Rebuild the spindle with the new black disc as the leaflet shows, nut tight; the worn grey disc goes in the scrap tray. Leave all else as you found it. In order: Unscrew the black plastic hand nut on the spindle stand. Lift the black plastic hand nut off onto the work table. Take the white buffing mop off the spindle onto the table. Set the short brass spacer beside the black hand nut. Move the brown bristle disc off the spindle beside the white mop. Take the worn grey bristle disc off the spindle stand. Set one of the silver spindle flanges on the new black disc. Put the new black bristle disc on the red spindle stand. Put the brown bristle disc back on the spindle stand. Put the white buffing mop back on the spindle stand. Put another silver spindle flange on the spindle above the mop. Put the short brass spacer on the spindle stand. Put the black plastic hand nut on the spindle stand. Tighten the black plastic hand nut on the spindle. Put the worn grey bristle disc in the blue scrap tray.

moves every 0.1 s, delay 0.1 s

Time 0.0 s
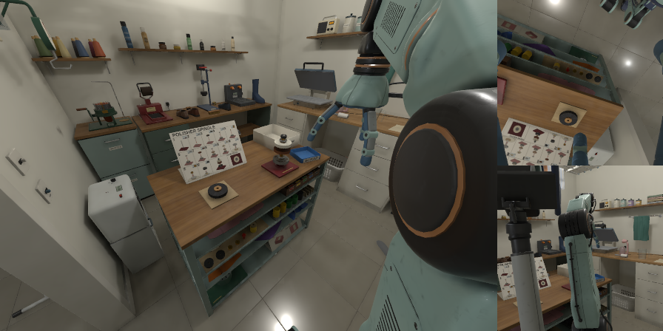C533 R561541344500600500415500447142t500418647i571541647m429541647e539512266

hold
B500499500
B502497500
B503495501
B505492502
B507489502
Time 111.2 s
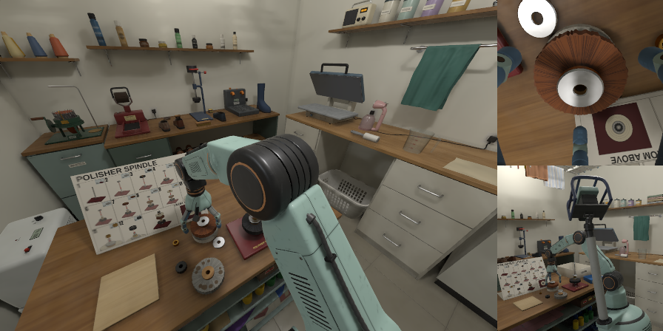C533 R455632357500600500405500532120t500432647i559534647m441534647e509533298

R500510500
R500503500500500501500t500505500i495497500m504498500
Ri495498500m504498500
Ri495498500m504497500
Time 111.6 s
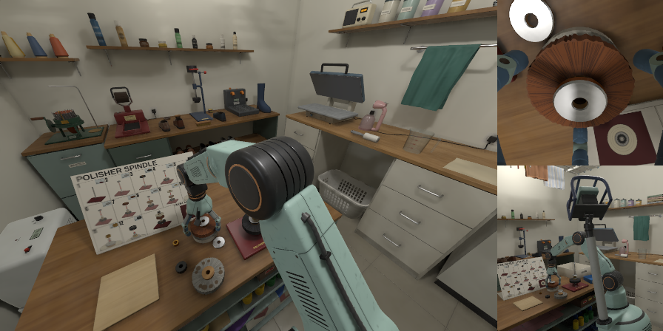C533 R455636357500600500405500532110t500438647i554531646m445532647e508535300

Rt500501500i495497500m504497500
Rt500503500i495497500m504497500
Rt500504500i495497500m504498500
Rt500504500i499500500m504498500
Rt500503500m500501500
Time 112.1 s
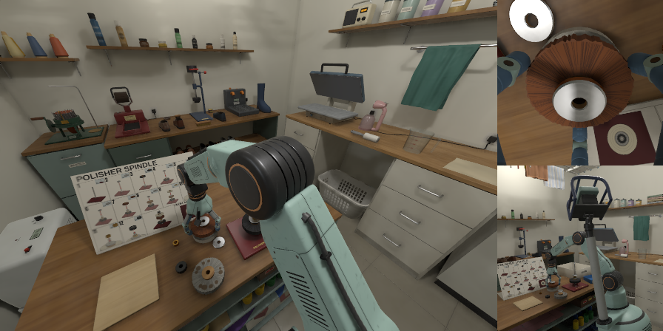C533 R455636357499600500405500532100t500441647i549528646m449529647e508535300

Rt500506500i490494500m509495500
R500499500t500522498i469482494m530483495
R500494500t500537493i453473483m547473484
R501486500t500542490i449471478m552471479
R503475500500501500500
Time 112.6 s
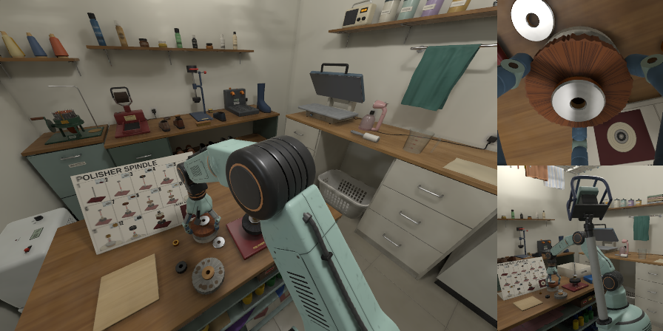C533 R456634357500600500405500532095t500443647i547527646m452527646e509534299

R506464501500502500500
R511457501500504500500
R515454500500506500500
R516452500500506500500
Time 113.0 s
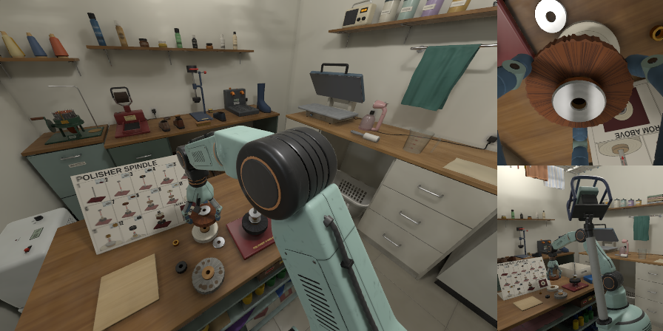C533 R459618358499600500407499536094t500444646i547527646m452528646e513530296

R517452500499506499500
R517453501499506499500
R517454501500505500500
R521455500500506500500
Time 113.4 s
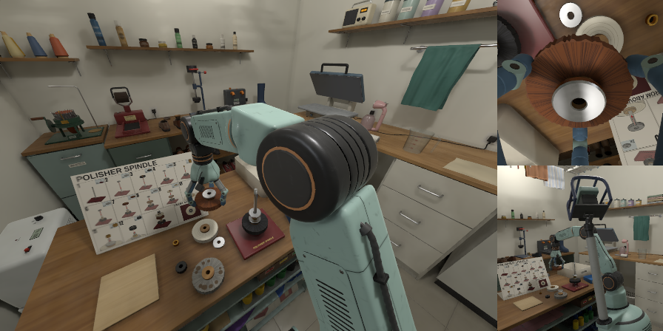C533 R467597358499600500410499544094t500444646i547527646m452528646e520524290

R526458500500507499500
R534467501500506499500
R541477501500506500500
R547486501499507500500
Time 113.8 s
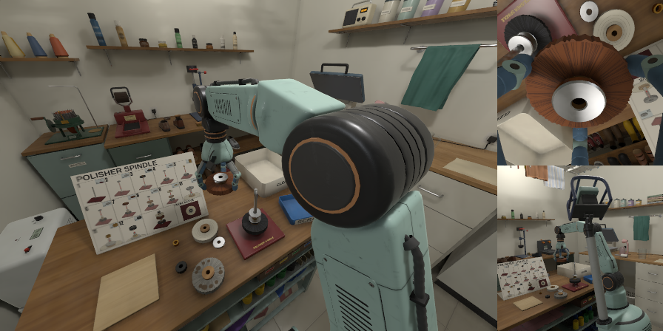C533 R480581358499600500415499552094t500444646i547527646m452528646e526520285

R549493501499506499500
R546501501500505499500
R539506500500505499500
R528507500500504499500
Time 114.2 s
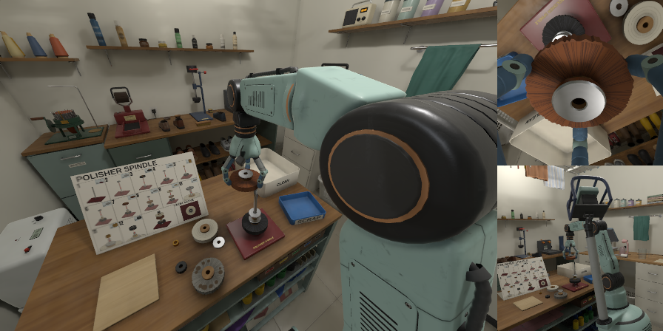C533 R500579358499600500420499560094t500444646i547527646m452528646e533516279

R518506500
R508503500
R502501500
hold
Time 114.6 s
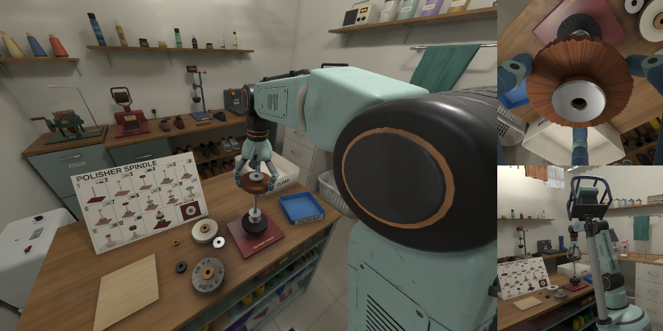C533 R506581358500600500422500562094t500444646i547527646m452528646e536515276

hold
R500505500
R499510501
R499510501
R500508500
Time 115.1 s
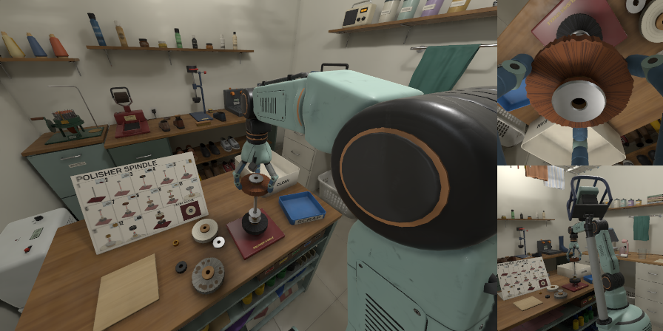C533 R506584359500600500421500562094t500444646i547527646m452528646e535515277

R500507499
R500506500
R500504500
hold
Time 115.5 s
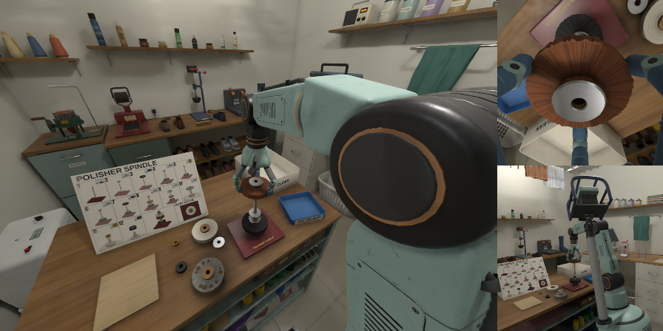C533 R506587359500600500421500562094t500444646i547527646m452528646e535515277

R500500500
hold
R500501500
R500507500
R500514500
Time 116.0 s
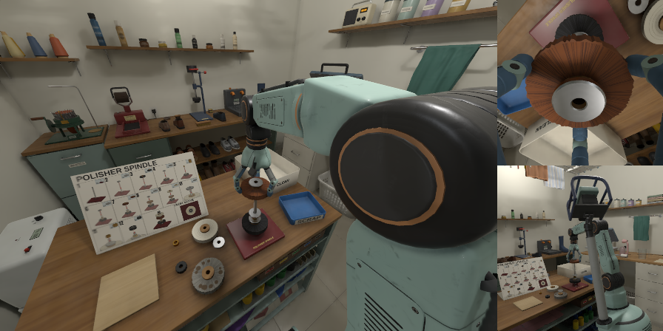C533 R506588359500600500422500562094t500444646i547527646m452528646e535515277

R500520500
R500524500
R500529500
R500531500
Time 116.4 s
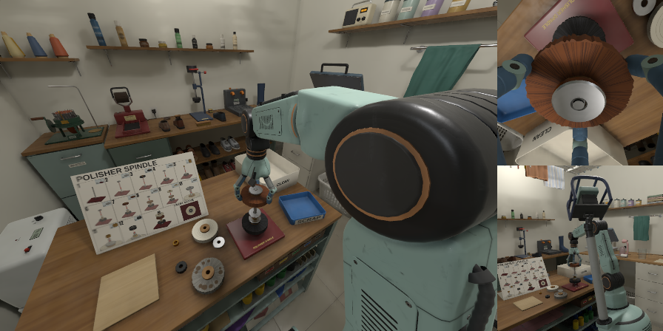C533 R506598359500600500421500562094t500444646i547527646m452528646e535515279

R500533500
R500531500
R500523500
R500516499
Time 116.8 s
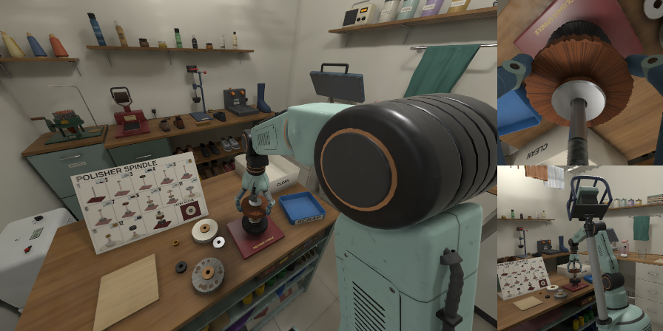C533 R506611359500600500421500562094t500444646i547527646m452528646e533517282

R500507499
hold
R500501500
hold
Rt500531495i459478488m541477489
R500501500500501500500t500511500i485492499m515492499
Rt500499500i501500500m499500500
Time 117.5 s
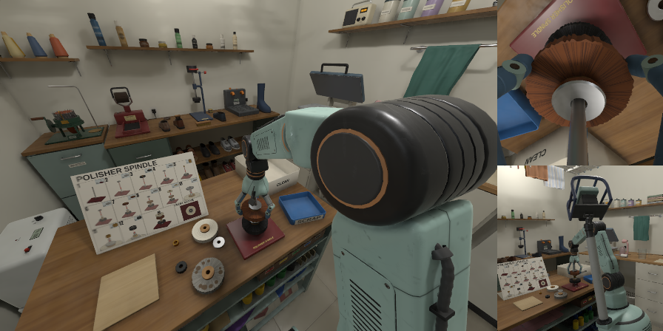C533 R506614359500600500422500562095t500444646i547527646m452528646e533517283

Rt500497500i503501500m498501500
Rt500495500i504502500m496502500
Rt500488500i512507500m489507500
Ri510506500
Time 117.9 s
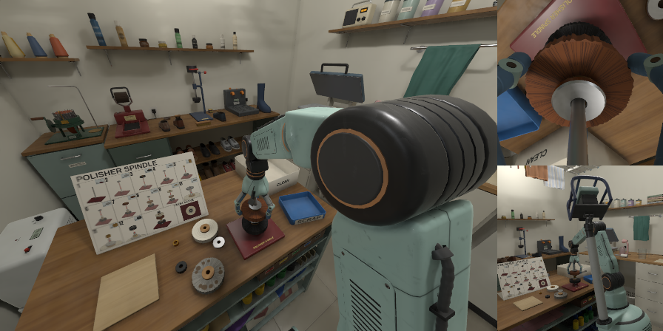C533 R506614359500600500422500563102t500440646i550529646m449529646e533517283

Rt500494500i506504500m495503500
hold
Rt500501500
R500499500t500501500
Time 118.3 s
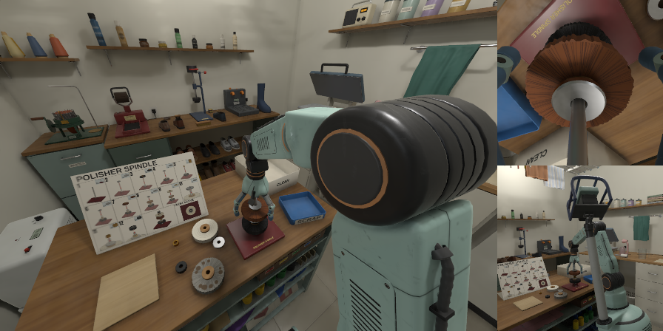C533 R506614359500600500422500563122t500431646i559534647m441534647e533517283

R500492500499499500500
R500482500
R500469501
R500459501
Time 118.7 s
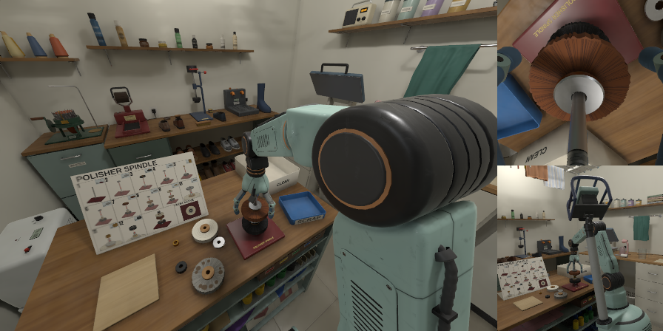C533 R506610359500600499421501562121t500432646i559534647m441534647e533517282

R500453500
R498454500t500499500i501500500m499500500
R489473500500503500500
R477495500500507500500
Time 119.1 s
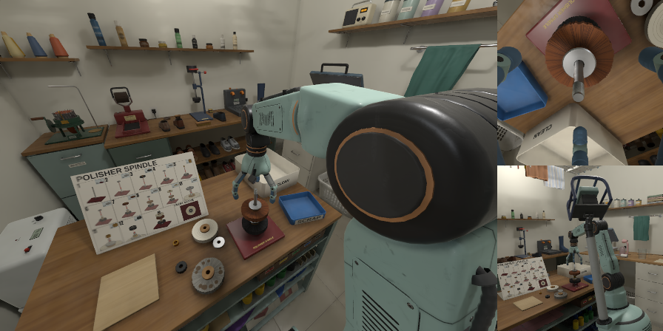C533 R506591359500600499422500562121t500432646i559534647m441534647e535515278

R468517500500510500500
R464533500500511500500
R462539500500511500500
R462540499500511500500
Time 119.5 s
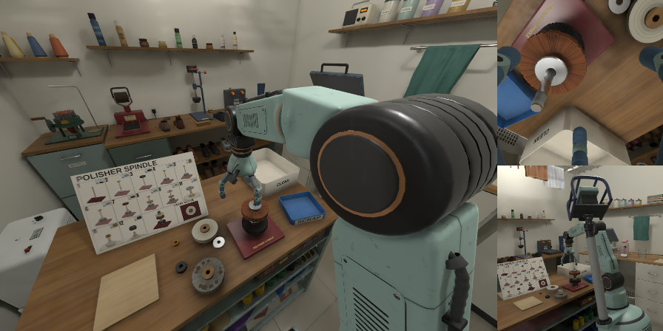C533 R493596359500600499431500572122t500431646i560534647m440534647e531517282

R461540499500512501500
R461540499500512501500
R462540500501511501500
R462540500501511501500
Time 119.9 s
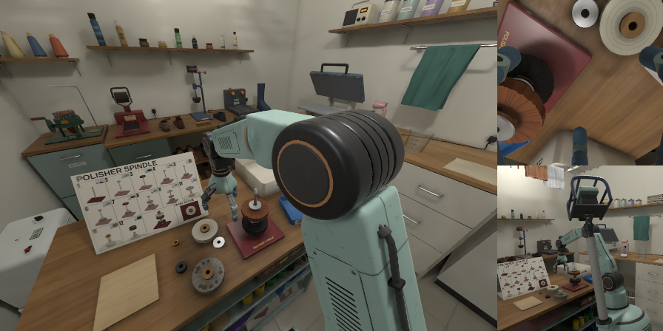C533 R477613358500600499444501583122t500431646i560534647m440534647e523523290

R463538499500512501500
R465536499500511500500
R473528500501508500500
R483518500501505501500
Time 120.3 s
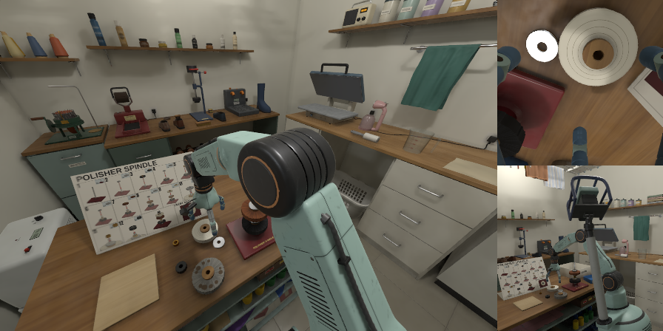C533 R461630358501600499459501591122t500431646i560534647m440534647e512532298

R492509500
hold
hold
hold
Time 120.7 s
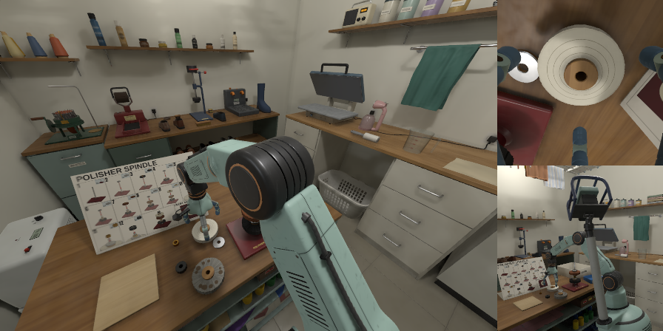C533 R456635358500600500463500593122t500431646i560534647m440534647e508535300

hold
R500512499500501500500
R499524499
R499525499
R500519500t500506500i495498500m505498500
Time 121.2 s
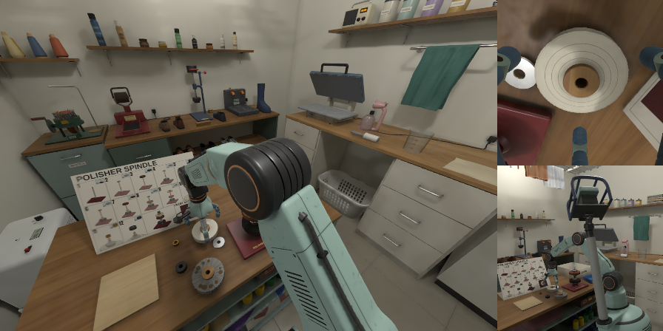C533 R456640358500600500464500593122t500431646i560534647m440534647e507536301

R500511500
Ri495498500
R500500500i496497500m504497500
Rt500501500i496497500m504497500
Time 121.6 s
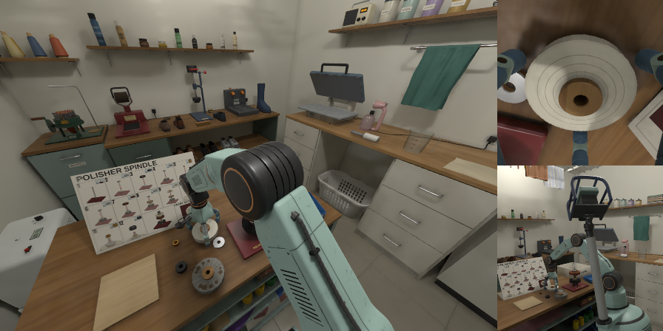C533 R456646357500600500464500593111t500437646i554532646m445532647e506538302

Rt500502500i496497500m504497500
Rt500503500i495497500m505498500
Rt500504500i495497500m505498500
Rt500504500i495497500m505498500
Rt500504500i500501500m500500501
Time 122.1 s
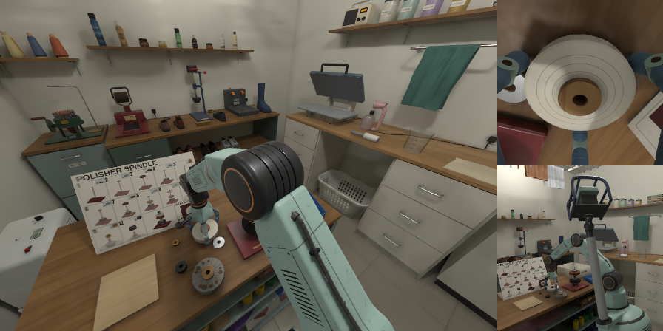C533 R456645357500600500464500593101t500440646i550528646m450529646e506538302

Rt500500501i498499500m502499500
R500498500t500515500i478488498m522487498
R500488500t500531496i459476489m541476489
R500476500t500543489i448471478m552471478
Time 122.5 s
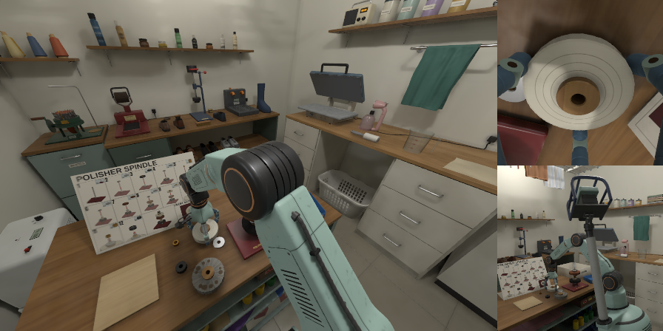C533 R456645357500600500464500593096t500442647i548527647m452527647e506538302

R501465500
R501457500t500542490
R505452500500497500500i450470478
R508449500500494500500m551470478
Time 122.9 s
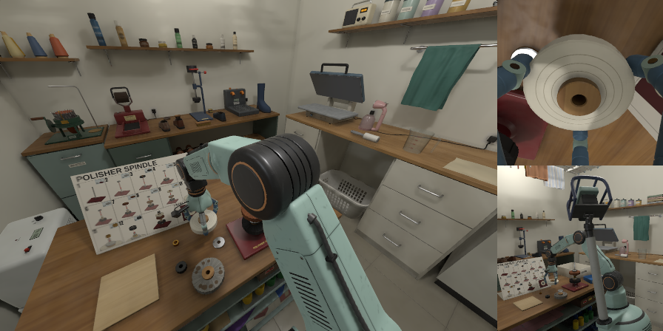C533 R456629357500600500464500593094t500444646i547528646m452528647e510533298

R510448501500492500500
R511448501499491500500
R512447500499490500500
R513447500500490499500
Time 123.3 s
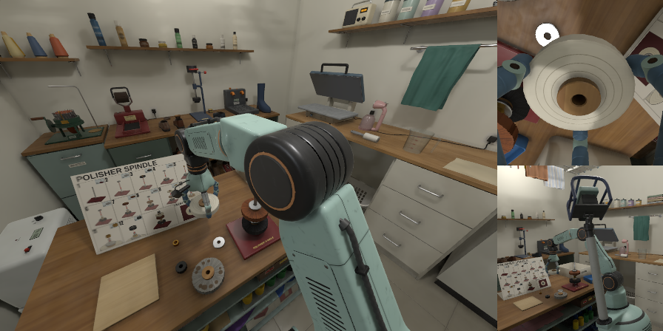C533 R461606358499600500452500588094t500444646i547527646m453528647e516527293

R518449501500490499500
R524454501500490500500
R535465501500490500500
R546476501500490499500
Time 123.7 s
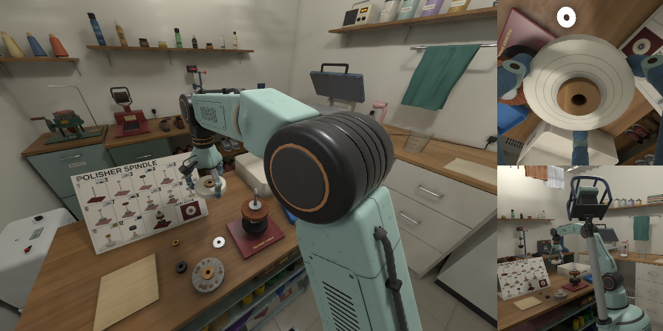C533 R470585358499600500439499579094t500444646i547527646m453528647e522522288

R552487501499490499500
R553495500499490500500
R553501500500491500500
R549505500500492499500
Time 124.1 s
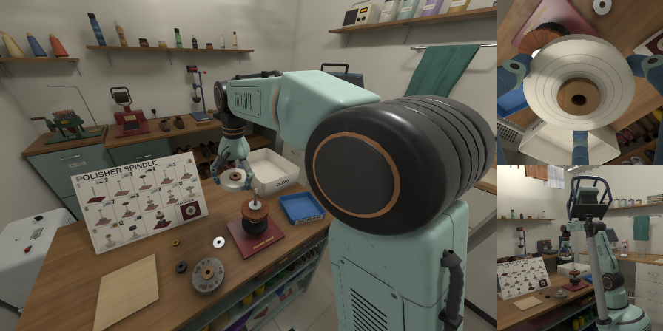C533 R492580358499600500428499569094t500444646i547527646m453528647e531517281

R536507501500494499500
R522508501500496499500
R510505500
hold
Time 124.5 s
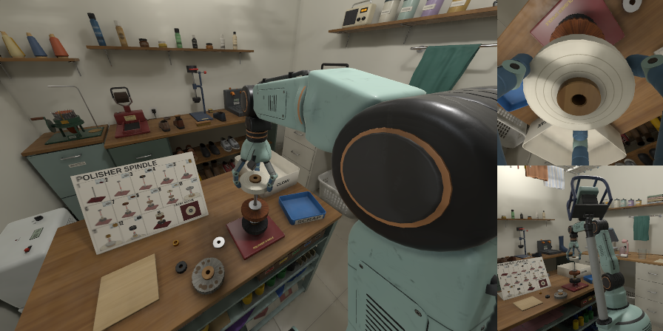C533 R506582359499600500422499563094t500444646i547527646m453528647e535515277

R500500500500500499500
hold
R500501500
R499505501500500499500
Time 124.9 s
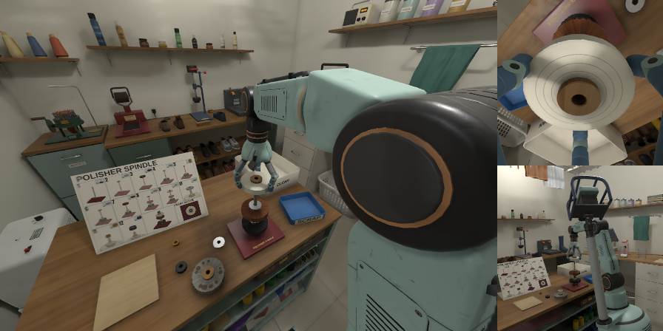C533 R506583359500600500422500563094t500444646i547527646m453528647e535515277

R499509501499500499500
R499509500499500499500
R500508500
R500507500
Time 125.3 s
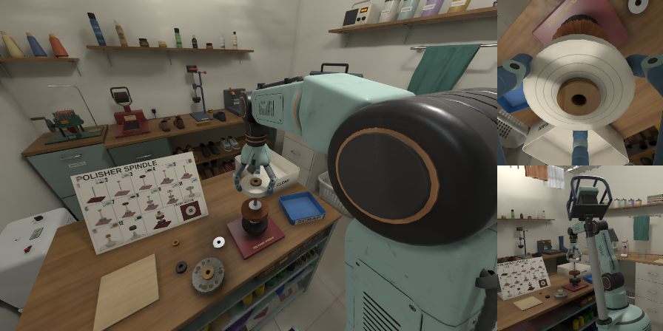C533 R506586359501600499422502563094t500444646i547527646m453528647e535515278

R500506500m551471478
R500504500
hold
hold
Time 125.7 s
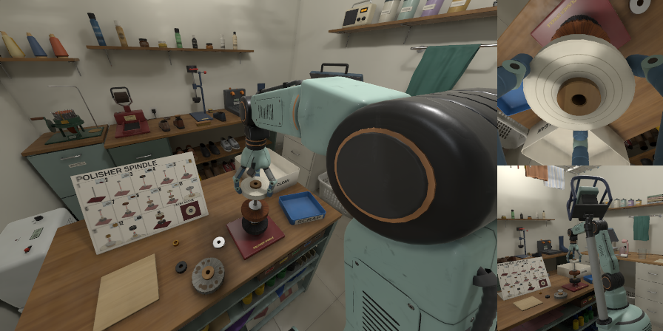C533 R506588359501600499422502563094t500444646i547527646m453528647e535515278

hold
R500506500
R500513500
R500519500
R500522500
